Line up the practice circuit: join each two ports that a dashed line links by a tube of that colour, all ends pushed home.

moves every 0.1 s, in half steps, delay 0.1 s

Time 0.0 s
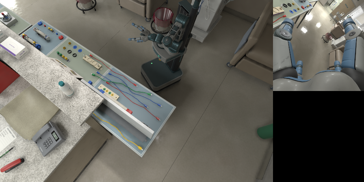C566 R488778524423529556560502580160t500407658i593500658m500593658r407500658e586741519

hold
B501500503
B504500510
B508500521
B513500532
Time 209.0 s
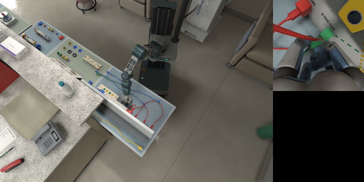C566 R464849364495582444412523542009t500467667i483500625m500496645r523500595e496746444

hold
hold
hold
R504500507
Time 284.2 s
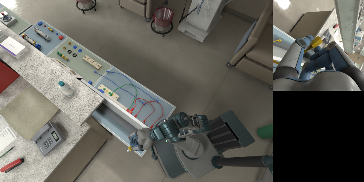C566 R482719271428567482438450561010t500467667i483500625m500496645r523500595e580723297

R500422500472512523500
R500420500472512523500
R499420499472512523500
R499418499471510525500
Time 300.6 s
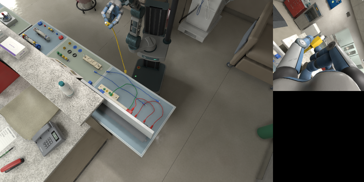C566 R447669440454512412412478543010t500467667i483500625m500496645r523500595e494723530

hold
hold
hold
hold
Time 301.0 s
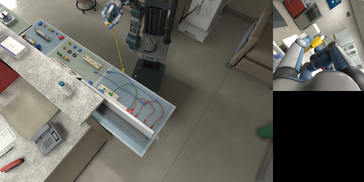C566 R447669440454512412412478543010t500467667i483500625m500496645r523500595e494723530

hold
hold
hold
hold
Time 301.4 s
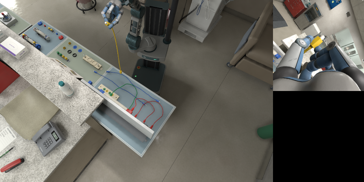C566 R447669440454512412412478543010t500467667i483500625m500496645r523500595e494723530

hold
hold
hold
hold
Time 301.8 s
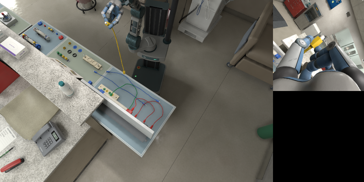C566 R447669440454512412412478543010t500467667i483500625m500496645r523500595e494723530

hold
hold
hold
hold
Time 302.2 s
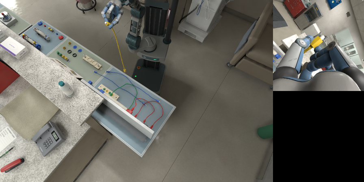C566 R447669440454512412412478543010t500467667i483500625m500496645r523500595e494723530

hold
hold
hold
hold
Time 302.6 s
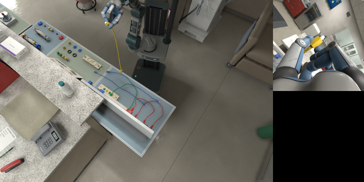C566 R447669440454512412412478543010t500467667i483500625m500496645r523500595e494723530

hold
hold
hold
R492502500500502500500
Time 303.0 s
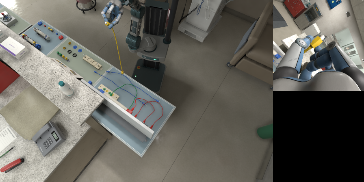C566 R447669440454512412412478543010t500467667i483500625m500496645r523500595e494723530

R480504502500504497500
R466508505500508497500
R452512507500512497500
R435518507499518496500
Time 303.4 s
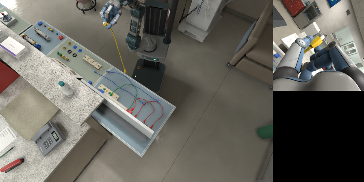C566 R443670440451512413414479546010t500467667i483500625m500496645r523500595e493723530

R418522509499520496500
R405524513500522494500
R396526515499524493500
R394526513497524494500
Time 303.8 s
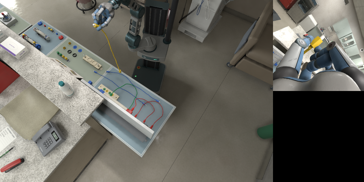C566 R426674442441514421420482557010t500467667i483500625m500496645r523500595e492722529

R392528511497524497500
R392528514496522498500
R392528514494520500500
R394532513494518500500
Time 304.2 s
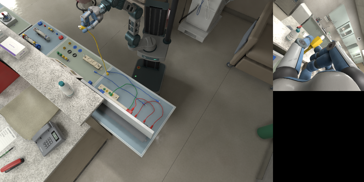C566 R404680445429515431430485569010t500467667i483500625m500496645r523500595e488720525

R399538513499516499500
R425562505504510493500
R458584499510504488500
R497598491515496483500
